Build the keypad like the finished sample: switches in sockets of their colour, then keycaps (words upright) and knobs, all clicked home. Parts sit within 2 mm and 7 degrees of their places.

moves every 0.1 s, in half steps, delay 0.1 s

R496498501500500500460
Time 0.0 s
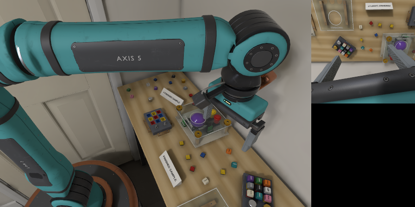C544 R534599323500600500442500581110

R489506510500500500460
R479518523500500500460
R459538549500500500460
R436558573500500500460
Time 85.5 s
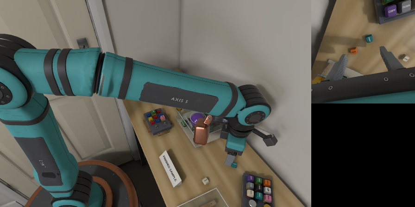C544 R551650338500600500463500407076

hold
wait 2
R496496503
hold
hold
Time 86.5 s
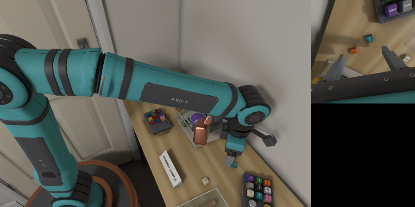C544 R550652338500600500462500407086

R495532497
R495516497
R498506498
hold
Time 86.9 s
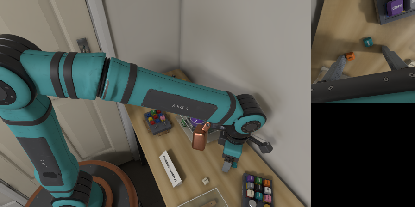C544 R550658337500600500461500408086

hold
hold
R498496500500502500460
R498498500500502500460
R498498500500500500460
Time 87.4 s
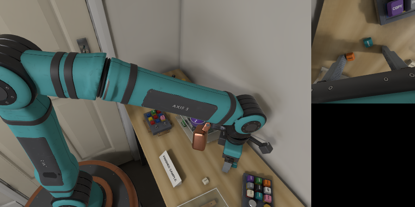C544 R550658337500600500461500408084

R496498501500500498460
R496496501500500498460
R496496501500500500476
hold
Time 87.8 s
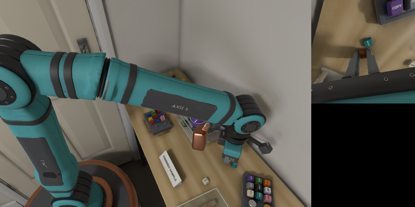C544 R550658337500600500461500408017

hold
hold
hold
R498482500
R496466503
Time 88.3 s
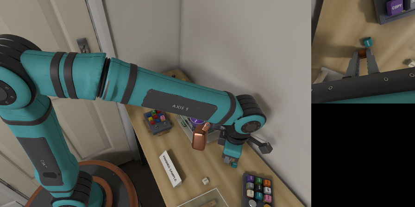C544 R550658337499600500461500408016

R489454510500506498500
R477450520500516498500
R455432539500548500500
R438412556500580500500
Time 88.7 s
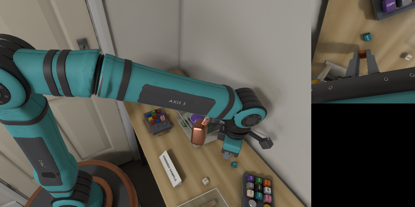C544 R548651339500600500457500410016

R420406573500602500500
R413414580502610500500
R406436585502610500500
R403456590502608500500
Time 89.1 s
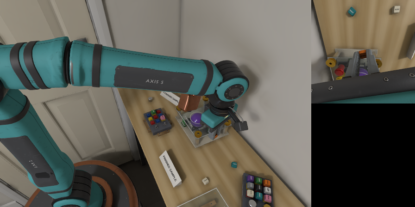C544 R536636350500600499416500446016

R399478593502606500500
R399492593502604500500
R401504590502602500500
R402518588502602502500
